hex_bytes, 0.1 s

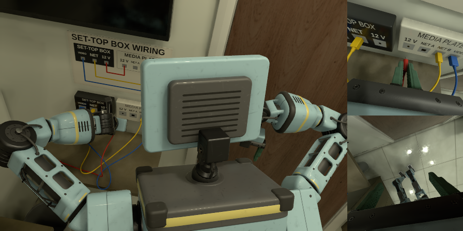R 317 767 692, 0 100 1, 97 0 -24, 110. L -138 861 897, 12 65 75, 99 -1 -15, 11. Base. Camera 1010, 7 66 75, 99 -11 0

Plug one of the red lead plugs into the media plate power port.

800800800800800800000827803831800800800FFF800800800
